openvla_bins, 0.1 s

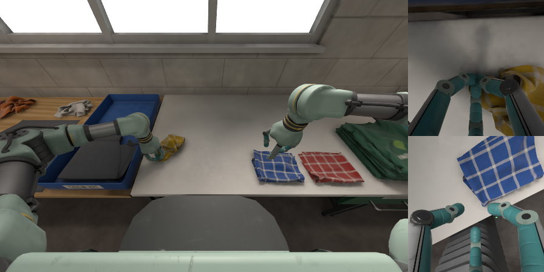R 264 55 527, 0 59 81, 46 71 -52, 42, tips 0 -29 147, 25 14 146, -25 14 147. L -236 109 693, 7 65 75, -47 -64 61, 0, tips 0 5 146, 6 -3 147, -8 -5 147. Base. Head 0 49. Camera 1431, 0 -66 -75

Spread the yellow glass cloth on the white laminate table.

128 128 128 128 128 128 75 128 128 128 128 128 128 128 128 128 129 123 122 128 128 128 47 128 128 128 128 128 128 128 128 128 128 128 128 128 128
